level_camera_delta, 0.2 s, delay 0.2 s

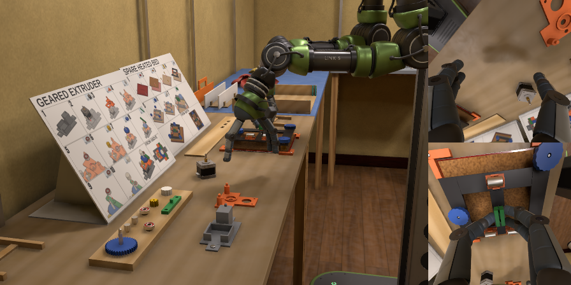R 143 377 1499, 5 100 -1, 96 -5 -28, 11, tips 0 -14 145, 12 14 147, -12 14 146. L 84 367 1173, 0 100 0, -87 0 -50, 122, tips 0 70 146, 12 -69 147, -12 -69 147. Base. Camera 444, -1 28 96, 100 2 0

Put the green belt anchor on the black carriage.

R500512500500501500489t500512495i500490496m500490496 L500500500500500500499t500500500i500499500m500499500 B500500500
